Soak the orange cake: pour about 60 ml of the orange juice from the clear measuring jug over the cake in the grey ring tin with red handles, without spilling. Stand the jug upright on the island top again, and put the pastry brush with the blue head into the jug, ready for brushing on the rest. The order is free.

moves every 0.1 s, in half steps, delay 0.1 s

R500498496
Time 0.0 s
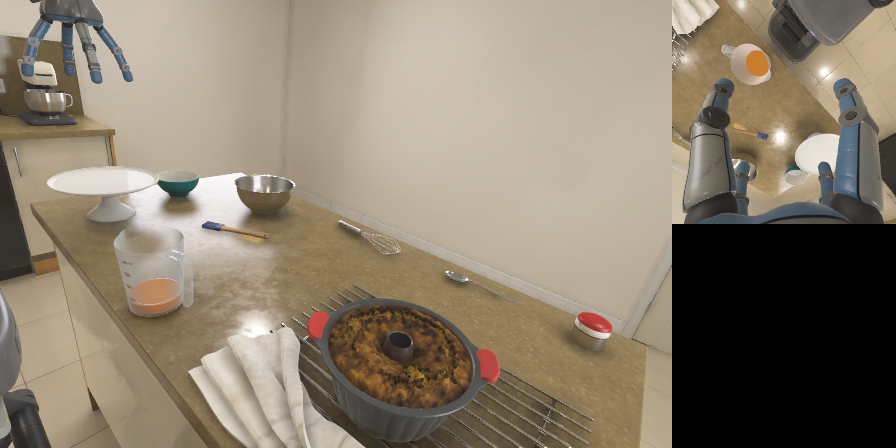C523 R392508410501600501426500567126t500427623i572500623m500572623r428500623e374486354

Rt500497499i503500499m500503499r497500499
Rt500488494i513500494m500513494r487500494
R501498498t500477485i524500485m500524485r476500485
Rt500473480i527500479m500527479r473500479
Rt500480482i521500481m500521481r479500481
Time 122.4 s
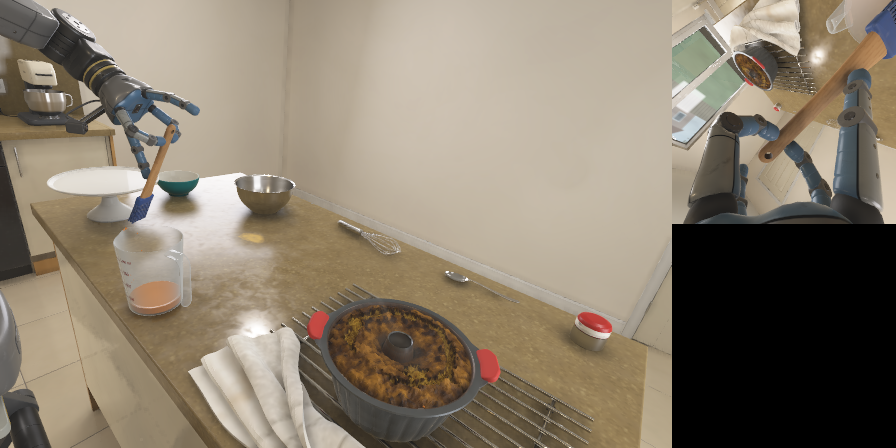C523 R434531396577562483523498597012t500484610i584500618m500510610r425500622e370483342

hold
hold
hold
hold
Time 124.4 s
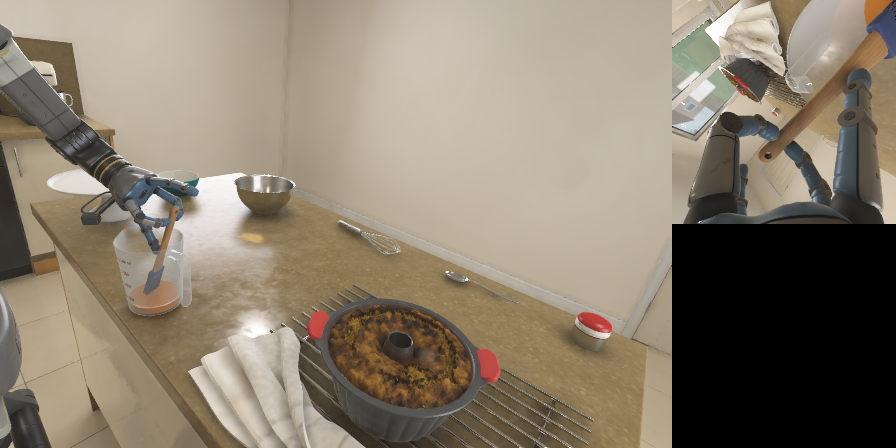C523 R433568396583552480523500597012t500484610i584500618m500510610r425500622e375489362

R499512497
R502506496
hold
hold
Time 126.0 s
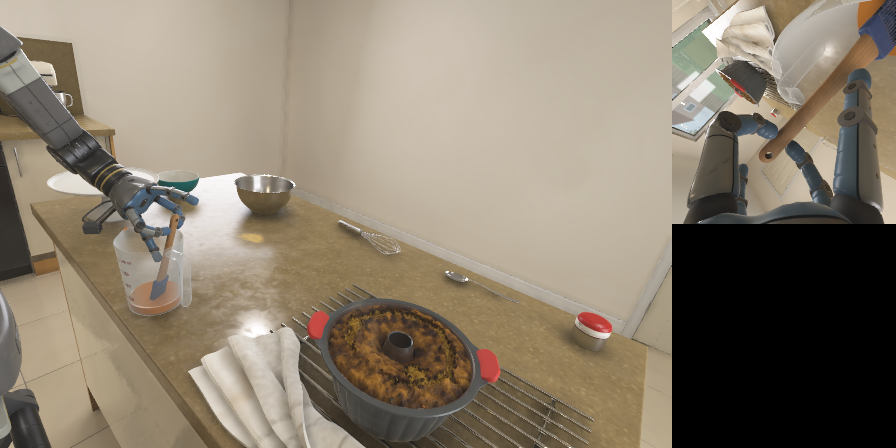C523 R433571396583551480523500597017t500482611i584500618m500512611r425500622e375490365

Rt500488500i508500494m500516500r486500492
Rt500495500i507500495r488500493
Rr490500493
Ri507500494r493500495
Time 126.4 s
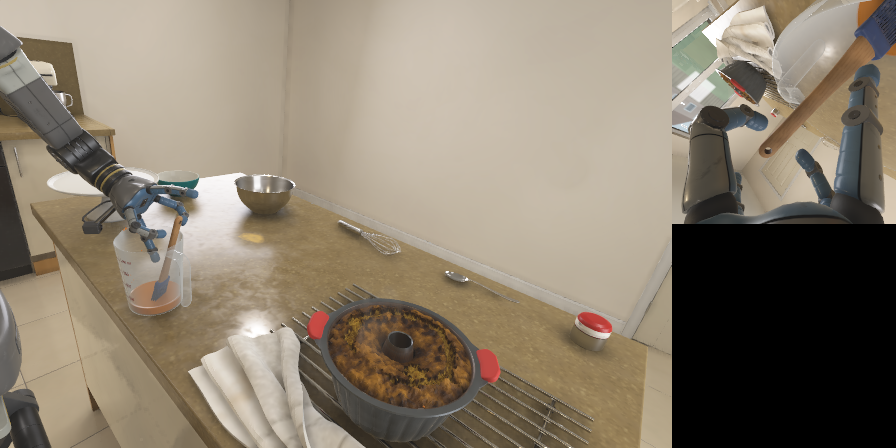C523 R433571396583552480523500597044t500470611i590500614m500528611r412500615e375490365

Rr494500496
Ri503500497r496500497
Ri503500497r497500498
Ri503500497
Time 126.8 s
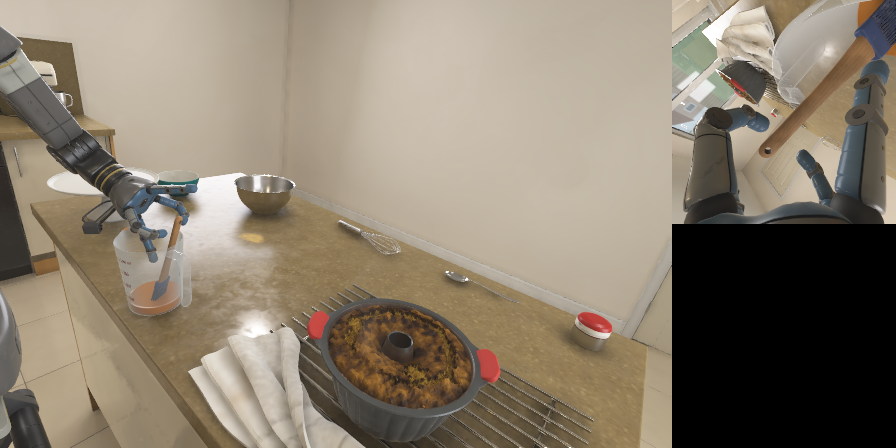C523 R433571396583552480523500597044t500472611i593500612m500529611r405500610e375490365

R501496498i503500497r498500498
R499490497
R499482497
R496468498
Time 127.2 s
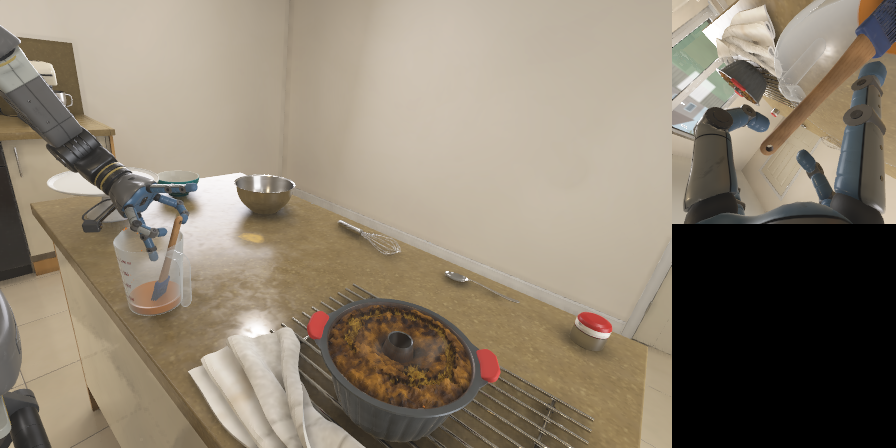C523 R433570396583552480523500597044t500472611i592500612m500529611r405500610e375490364

R496456500
R491444500
R487438500
R478432502
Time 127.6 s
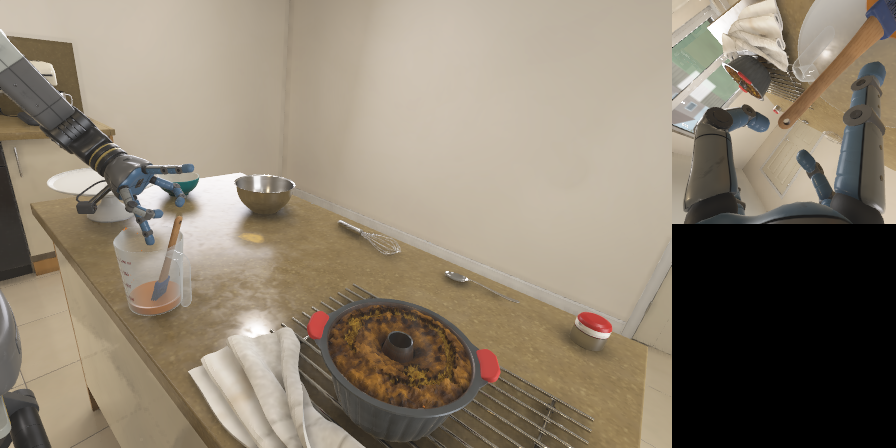C523 R432560397583552480523500597044t500472611i592500613m500529611r406500610e373487359

R470430505500500500500
R465434506
R467442507
R475456505
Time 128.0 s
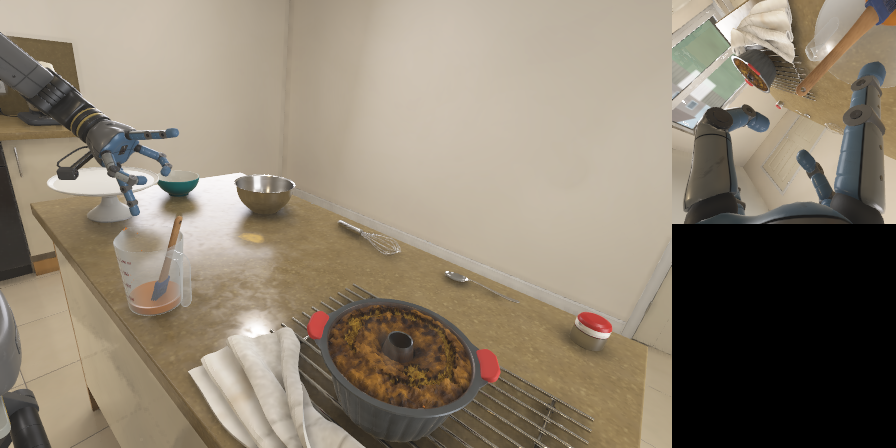C523 R425546398583552481523500597044t500472611i592500613m500529611r406500610e370485351

R486472501
R494486499
hold
hold
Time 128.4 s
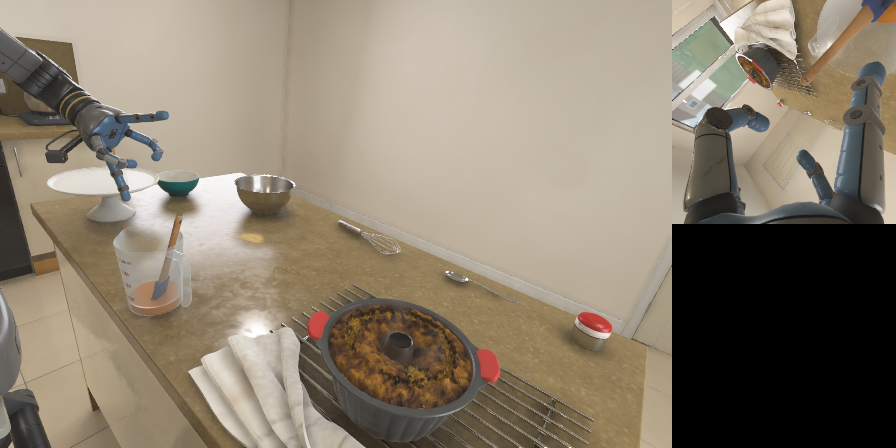C523 R422541399583552481523500597044t500472611i592500613m500529611r406500610e369484348

hold
hold
hold
hold
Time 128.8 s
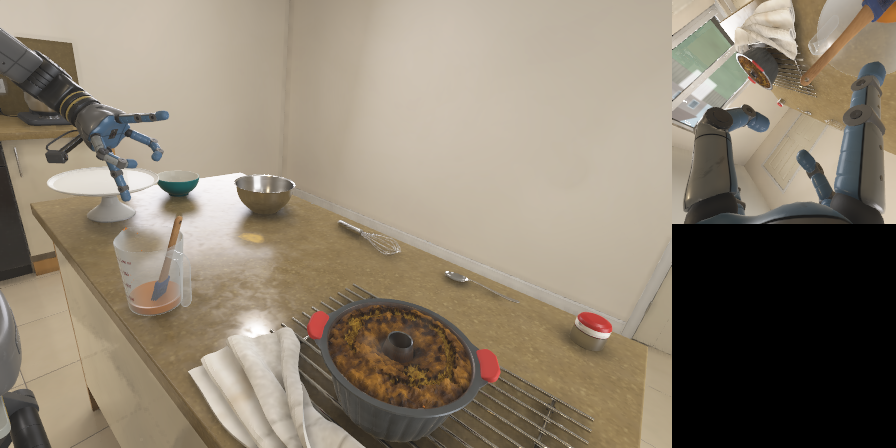C523 R422542399583552480523500597044t500472611i592500613m500529611r406500610e369484349

hold
hold
hold
hold
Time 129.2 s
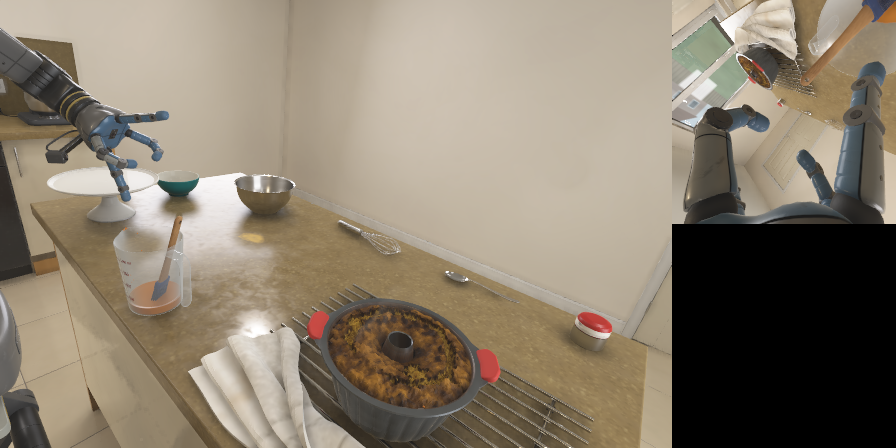C523 R422542399583552480523500597044t500472611i592500613m500529611r406500610e369484349

hold
hold
hold
hold
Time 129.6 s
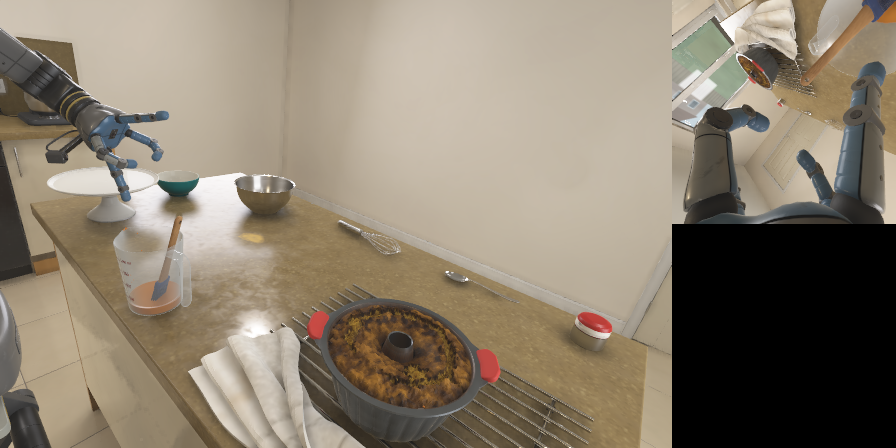C523 R422542399583552480523500597044t500472611i592500613m500529611r406500610e369484349

hold
hold
hold
hold
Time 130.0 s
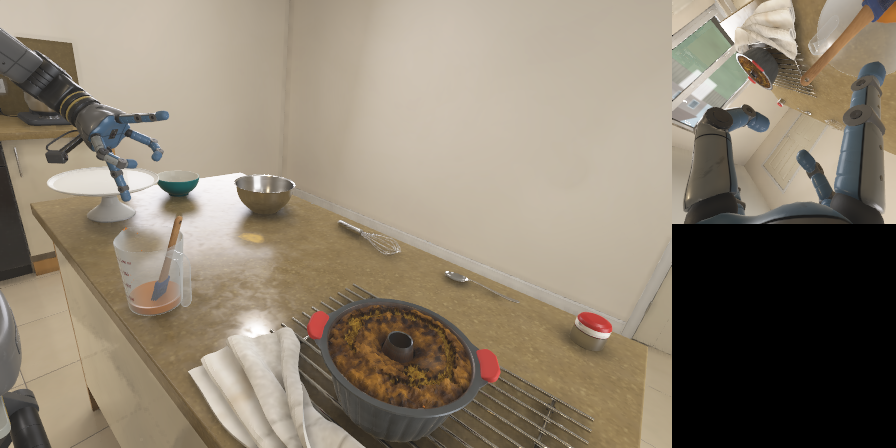C523 R422542399583552480523500597044t500472611i592500613m500529611r406500610e369484349

hold
hold
hold
hold
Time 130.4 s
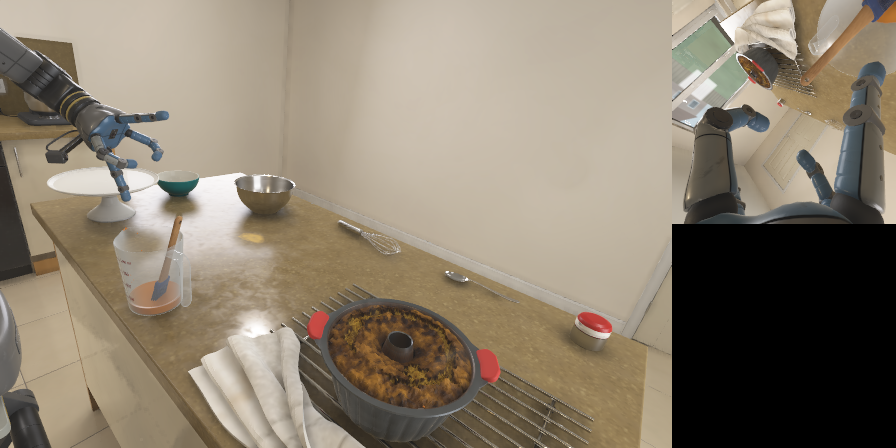C523 R422542399583552480523500597044t500472611i592500613m500529611r406500610e369484349

hold
hold
hold
hold
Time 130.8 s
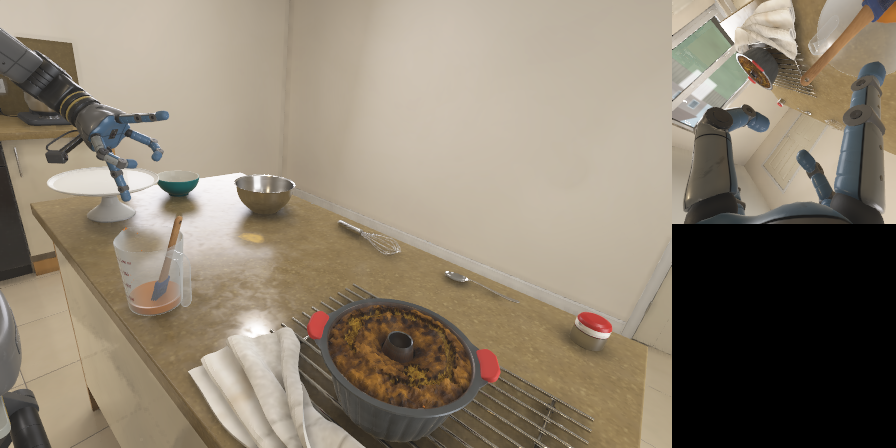C523 R422542399583552480523500597044t500472611i592500613m500529611r406500610e369484349

hold
hold
hold
hold
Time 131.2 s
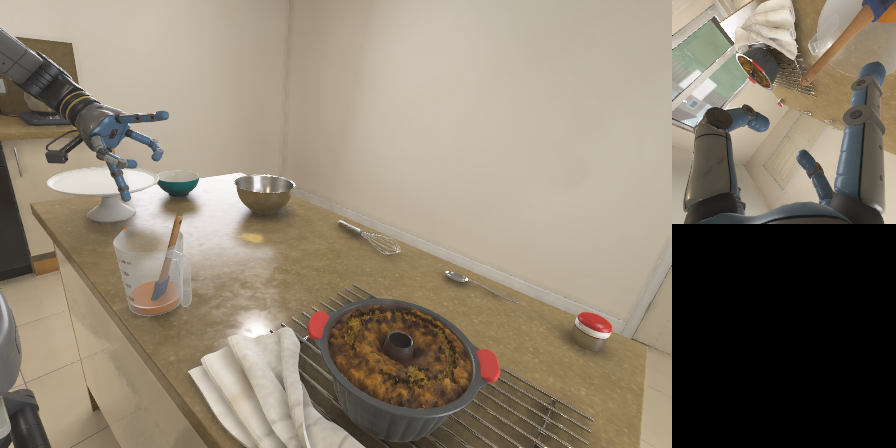C523 R422542399583552480523500597044t500472611i592500613m500529611r406500610e369484349

hold
hold
hold
hold
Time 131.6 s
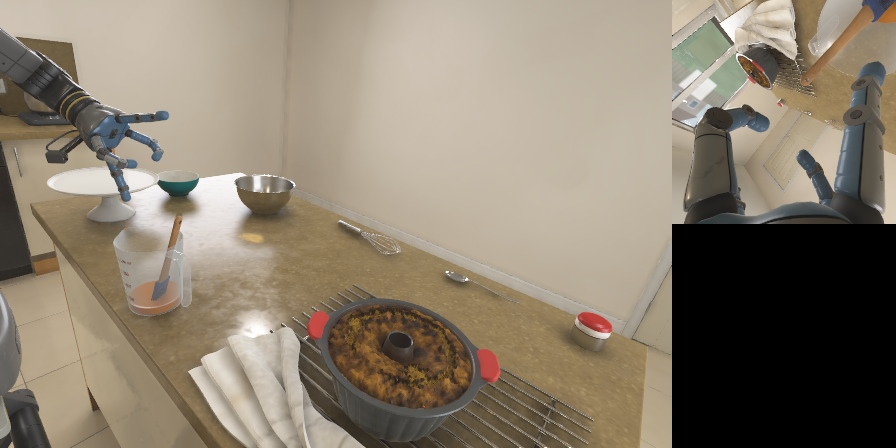C523 R422542399583552480523500597044t500472611i592500613m500529611r406500610e369484349

hold
hold
hold
hold
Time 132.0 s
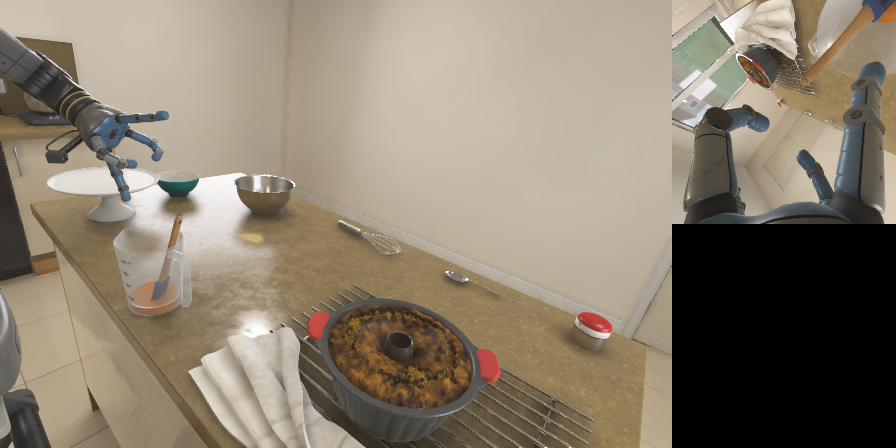C523 R422542399583552480523500597044t500472611i592500613m500529611r406500610e369484349

done
